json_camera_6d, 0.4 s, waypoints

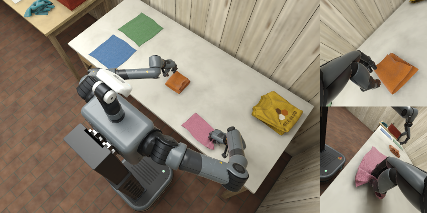R 330 211 1452, 1 39 92, -67 -68 30, 2, tips 18 43 120, 25 61 124, 6 61 124, -13 56 121. L 70 -226 1587, 4 44 90, -78 57 -25, 32, tips 17 -22 124, 26 -70 125, 6 -71 124, -15 -71 121. Base. Camera 2230, -4 -44 -90
{"right": {"position": [0.330, 0.211, 1.452], "rotation": [-0.741, 0.623, -0.251, -0.672, -0.679, 0.295], "gripper": 0.002, "thumb": [0.018, 0.043, 0.120], "index": [0.025, 0.061, 0.124], "middle": [0.006, 0.061, 0.124], "ring": [-0.013, 0.056, 0.121]}, "left": {"position": [0.070, -0.226, 1.587], "rotation": [0.623, 0.693, -0.363, -0.781, 0.573, -0.247], "gripper": 0.032, "thumb": [0.017, -0.022, 0.124], "index": [0.026, -0.070, 0.125], "middle": [0.006, -0.071, 0.124], "ring": [-0.015, -0.071, 0.121]}, "base": [0.000, 0.000, 0.000]}

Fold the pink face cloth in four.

{"right": {"position": [0.326, 0.206, 1.447], "rotation": [-0.741, 0.621, -0.256, -0.671, -0.669, 0.320], "gripper": 0.000, "thumb": [0.022, 0.069, 0.106], "index": [0.023, 0.040, 0.116], "middle": [0.006, 0.049, 0.119], "ring": [-0.013, 0.055, 0.121]}, "left": {"position": [0.070, -0.227, 1.587], "rotation": [0.623, 0.693, -0.363, -0.781, 0.573, -0.248], "gripper": 0.032, "thumb": [0.017, -0.022, 0.124], "index": [0.026, -0.070, 0.125], "middle": [0.006, -0.072, 0.125], "ring": [-0.015, -0.071, 0.121]}, "base": [0.000, 0.000, 0.000]}
